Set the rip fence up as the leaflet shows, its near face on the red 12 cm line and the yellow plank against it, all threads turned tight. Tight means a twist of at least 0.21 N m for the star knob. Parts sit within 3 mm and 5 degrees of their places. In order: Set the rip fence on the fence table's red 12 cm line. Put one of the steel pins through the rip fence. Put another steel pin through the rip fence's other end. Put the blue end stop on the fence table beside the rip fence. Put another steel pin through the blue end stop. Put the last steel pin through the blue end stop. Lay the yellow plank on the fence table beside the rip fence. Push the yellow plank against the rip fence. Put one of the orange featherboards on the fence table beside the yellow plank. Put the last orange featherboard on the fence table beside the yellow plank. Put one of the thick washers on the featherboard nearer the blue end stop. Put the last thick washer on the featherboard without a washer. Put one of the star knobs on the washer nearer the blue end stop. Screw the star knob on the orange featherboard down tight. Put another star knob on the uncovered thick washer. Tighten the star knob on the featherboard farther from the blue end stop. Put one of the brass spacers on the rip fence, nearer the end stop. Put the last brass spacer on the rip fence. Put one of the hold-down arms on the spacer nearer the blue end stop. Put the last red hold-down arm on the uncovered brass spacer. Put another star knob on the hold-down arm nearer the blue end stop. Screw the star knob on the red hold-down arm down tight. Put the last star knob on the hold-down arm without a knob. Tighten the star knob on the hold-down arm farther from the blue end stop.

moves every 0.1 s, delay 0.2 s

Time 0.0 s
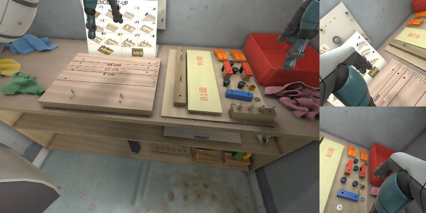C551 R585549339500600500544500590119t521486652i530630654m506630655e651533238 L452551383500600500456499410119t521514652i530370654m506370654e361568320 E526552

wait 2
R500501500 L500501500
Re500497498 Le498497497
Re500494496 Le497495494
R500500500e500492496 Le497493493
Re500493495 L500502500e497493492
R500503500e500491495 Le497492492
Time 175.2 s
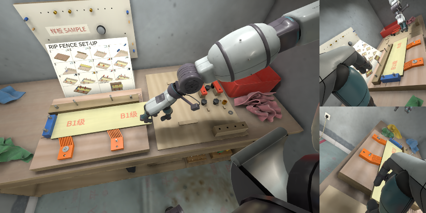C554 R496638332496600499402496482021t524529633i525587635m509554593e620526345 L322603297526594523430534438119t521514652i530370654m506370654e340549177 E473554

R539501511499489499500e536527468
R550502515500486499500e539528461
R561503518500483499500e537523459
R566504519499482499500
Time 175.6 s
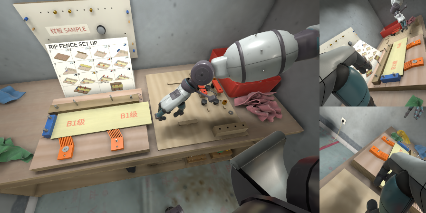C554 R514639337496600499406496466021t524530633i525587635m509554593e636535333 L322603297526594523429534438119t521514652i530370654m506370654e340549177 E473554

R565504520499482499500
R564504520499482498500
R564505520500482498500
R564506520500482498500
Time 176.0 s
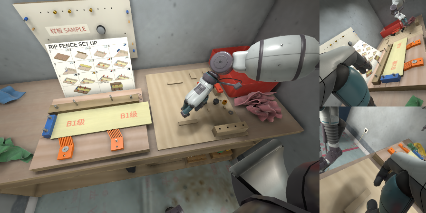C554 R541640345496600498419495442021t524529633i525587635m509554593e650541316 L322603297526594523429534438119t521514652i530370654m506370654e340549176 E473554

R564507519500482498500
R564508519500482498500
R563509519500483497500
R559510518500484497500
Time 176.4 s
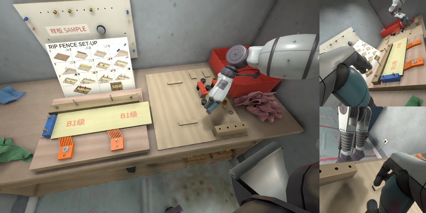C554 R568642353496600497437495423021t524530633i525587635m509554593e655542309 L322603297526594523430534438119t521514652i530370654m506370654e340549176 E473554

R550511515500486497500
R536513511500490497500
R521512507500494498500
R509507504500497498500
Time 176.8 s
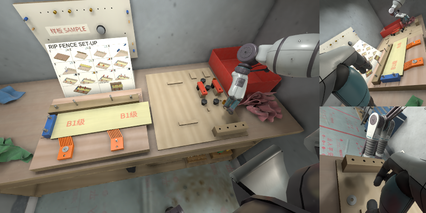C554 R592646360497600496455495411021t524529633i525587635m509554593e656542307 L322603297526594523429534438119t521514652i530370654m506370654e340549176 E473554

hold
R501500500
hold
R500500500
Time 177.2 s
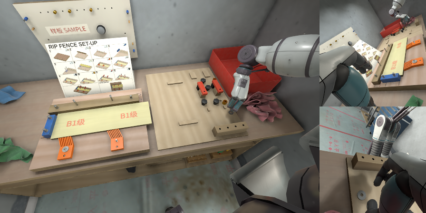C554 R595649361499600496459496409021t524530633i525587635m509554593e655542309 L322603297526594523429534438119t521514652i530370654m506370654e340549176 E473554

hold
hold
R499501500
hold
R500500500
